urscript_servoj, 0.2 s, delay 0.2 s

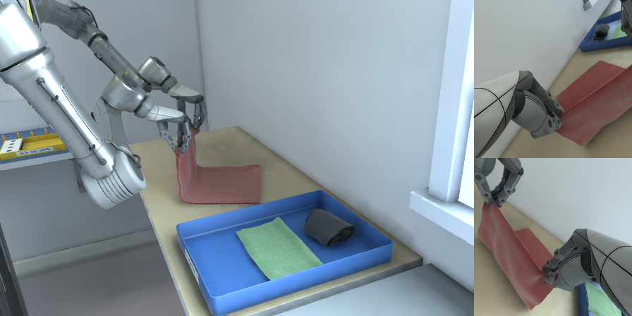R joints 23 1 -74 104 -24 -102 78, 441 113 168, 15 -1 -99, 99 -6 15, 0, tips 17 39 135, 28 54 136, 9 55 137, -11 51 132. L joints 39 77 -84 113 1 -17 73, 546 301 167, 12 -8 -99, -82 56 -14, 1, tips 16 -34 134, 25 -51 134, 5 -52 136, -11 -51 131. Torso joints 924. Base. Camera 198 -1016 571, 32 87 -37, 93 -37 -6
servoj([0.4089, 0.0173, -1.2964, 1.8189, -0.4146, -1.7836, 1.3658]) # right
rq_move(255) # right
set_thumb([0.017, 0.039, 0.135]) # right
set_index([0.028, 0.054, 0.136]) # right
set_middle([0.009, 0.055, 0.137]) # right
set_ring([-0.011, 0.051, 0.132]) # right
servoj([0.6828, 1.3368, -1.4615, 1.9672, 0.0116, -0.2999, 1.2810]) # left
rq_move(253) # left
set_thumb([0.016, -0.034, 0.134]) # left
set_index([0.025, -0.051, 0.134]) # left
set_middle([0.005, -0.052, 0.136]) # left
set_ring([-0.011, -0.051, 0.131]) # left
set_torso([0.924])
set_base([0.000, 0.000, 0.0000])

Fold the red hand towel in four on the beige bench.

servoj([0.4123, 0.0374, -1.2618, 1.8028, -0.4094, -1.7636, 1.3724]) # right
set_thumb([0.021, 0.071, 0.121]) # right
set_index([0.020, 0.036, 0.128]) # right
set_middle([0.006, 0.043, 0.131]) # right
servoj([0.7042, 1.2902, -1.4645, 1.9359, 0.0328, -0.3237, 1.2820]) # left
rq_move(255) # left
set_thumb([0.019, -0.063, 0.123]) # left
set_index([0.020, -0.036, 0.128]) # left
set_middle([0.005, -0.042, 0.131]) # left
